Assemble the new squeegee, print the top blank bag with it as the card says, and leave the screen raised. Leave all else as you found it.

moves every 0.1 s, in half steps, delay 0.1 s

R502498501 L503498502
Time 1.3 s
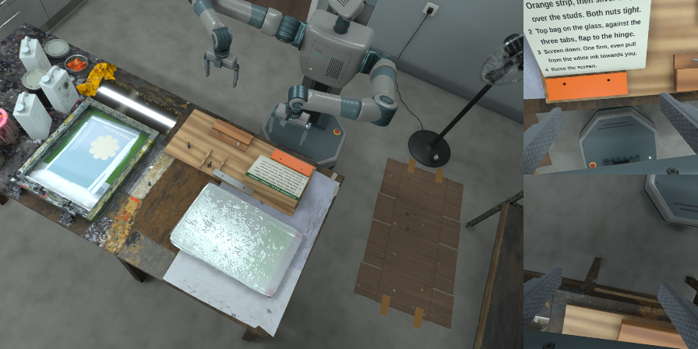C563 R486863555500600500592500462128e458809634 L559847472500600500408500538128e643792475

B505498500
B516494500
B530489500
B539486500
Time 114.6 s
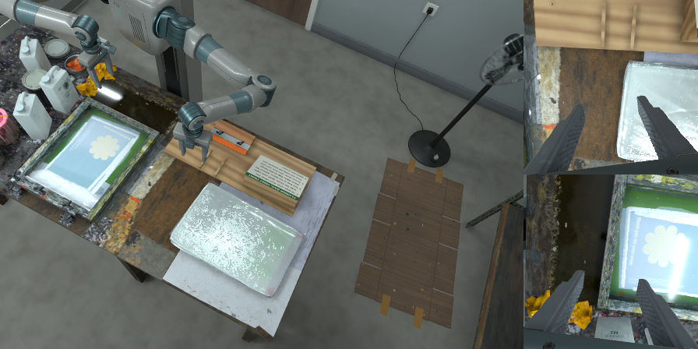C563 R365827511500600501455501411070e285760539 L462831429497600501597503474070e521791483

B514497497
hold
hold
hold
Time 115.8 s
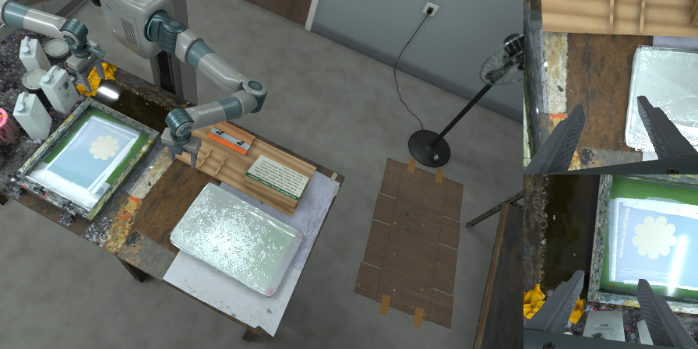C563 R361830509500600500455500411065e281763537 L454832426492600502597508475070e519792481

R495612528500498500500 L405558525515474559500
R497614532 L404556527516474562500
R499612530 L406554528516472562500
R499614530 L408552524516472562500
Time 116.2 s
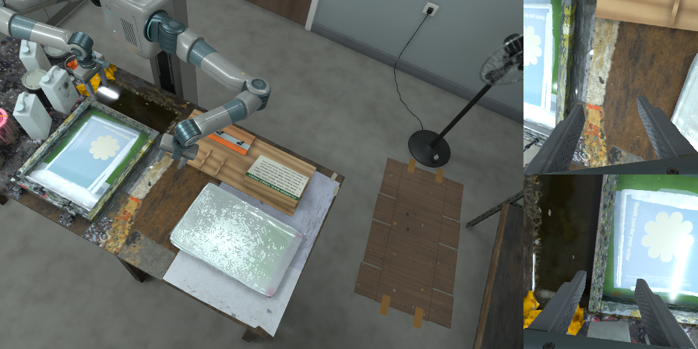C563 R361850513500600501455501411065e279775534 L438843430459591508590542492070e524795488

R497612529 L407550523514472561500
R497614529497498501500e500572490 L408550522514472561500
R496612527 L410548521514472561500e511516520
R498614521 L413546521514474561500e503518509
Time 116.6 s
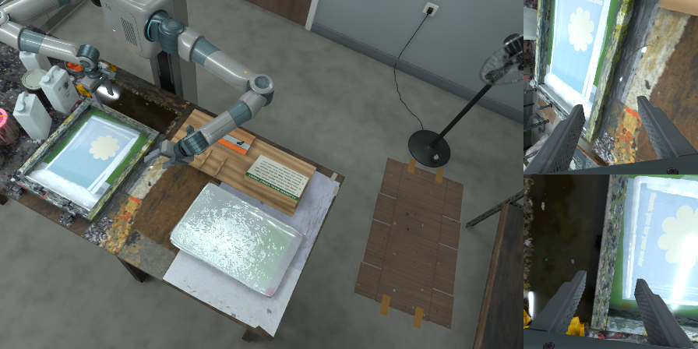C563 R360870517500600500456500410065e278788533 L422852434429570507570571510070e527797493

R498614513 L420544518514474558500e497520498
R498590506500500500500 L432538514512476550500e489518488
R499562504 L444534510511480541500e485516483
R499536502 L452528511508482534500
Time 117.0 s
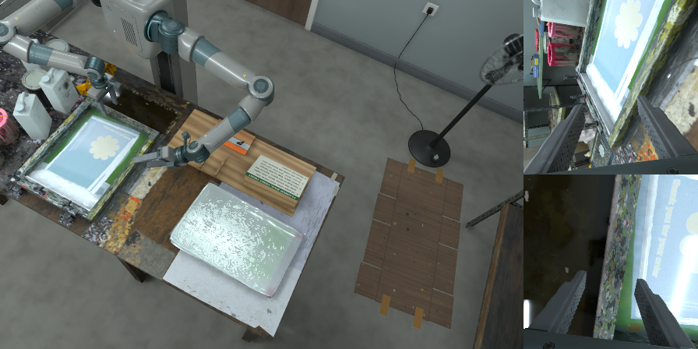C563 R360888519500600500456500410065e279800532 L409860437410543500541588525070e527800492

R501528503 L460524509507486529500
R499524502 L477516506505490518500
R499520502500500500460 L489506502
R499510502500500500460
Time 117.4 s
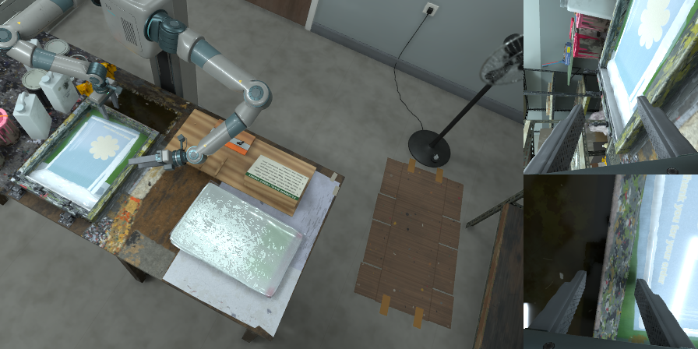C563 R360893519500600500456500410065e280803532 L403864438404528494525592531070e524801489

R501504503500500500460
R502500504500500500490
R503494507501500498500
R503472507505500496500
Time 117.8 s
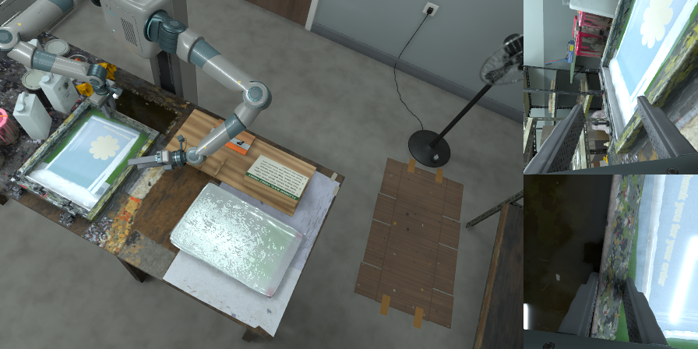C563 R360894519500600500456500410032e280804532 L403864438404528494525592531070e524801489

R502446504509500494500
R501416503516500491500
R500396500520500489500
R497374493523500487500
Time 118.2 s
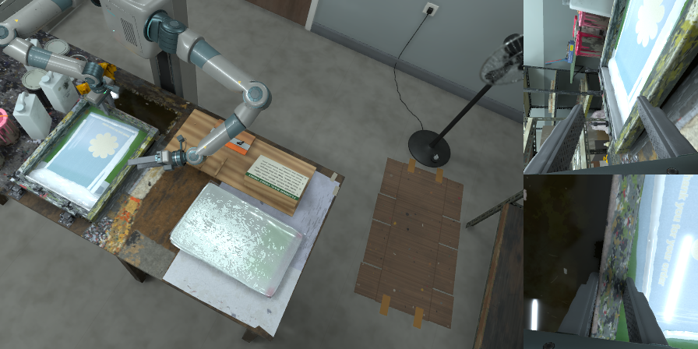C563 R360883519503600508456509410032e277798534 L403864438404528494525592531070e524801489

R493364488526500486500
R491366484525500488500
R491376482522500489500
R491392482520500489500
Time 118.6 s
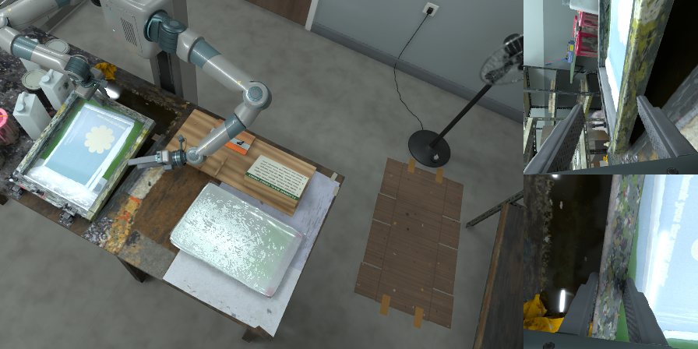C563 R358862516511597523458526413032e274788536 L403864438404528494525592531070e524801489

R492410483516500491500 L493498503
R495440489509500494500 L469506503
L441514501
Re499498497 L422520500e437486423
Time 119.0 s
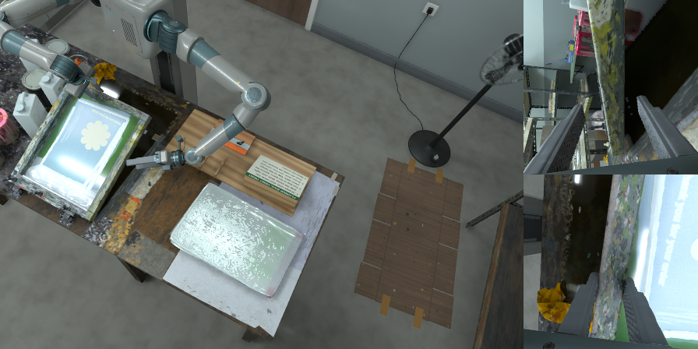C563 R357851513515594531459534416032e274784536 L398865437404528494525592531070e521800484

Re503494499 L419520498e435494429
L427520501e443508442
L438516502e452514453
L464508502
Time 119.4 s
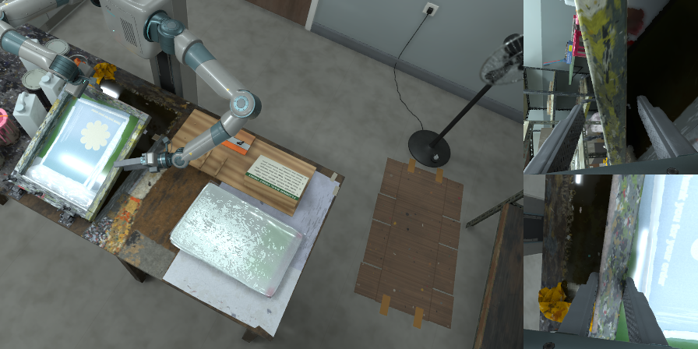C563 R357851513515594531459534416032e274784536 L385869437404528494525592532070e511800474

hold
hold
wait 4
L502496504
hold
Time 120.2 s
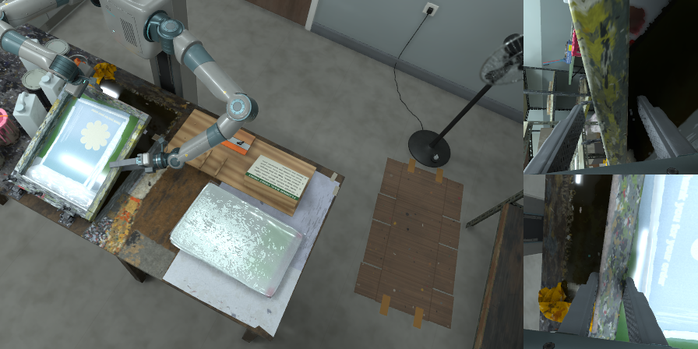C563 R357851513515594531459534416032e274784536 L384869436404528494525592531070e510801473

hold
L499496504
hold
L499496504500500500475
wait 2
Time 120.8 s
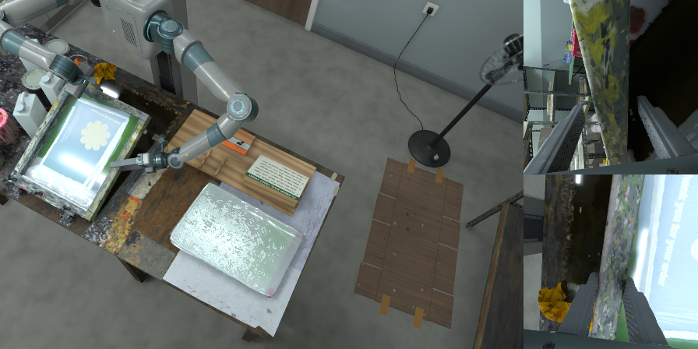C563 R357851513515594531459534416032e274784536 L384869437404528494525592532048e510801473

hold
R504494505500500500533
R504498505
hold
